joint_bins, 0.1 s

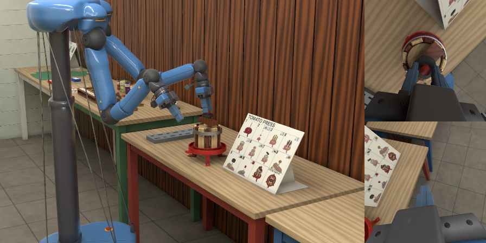R joints 38 8 128 1 -94 0, 460 -514 1094, 53 -41 -75, -61 -79 0, 0. L joints -27 42 69 2 -100 -7, 630 -77 1027, 17 -12 -98, -57 -82 0, 31. Torso joints 745. Base. Camera 317 -2835 1673, 6 97 -25, 100 -7 0

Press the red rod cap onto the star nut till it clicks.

128 128 129 128 128 128 109 128 130 132 128 122 128 192 128 128 128 128
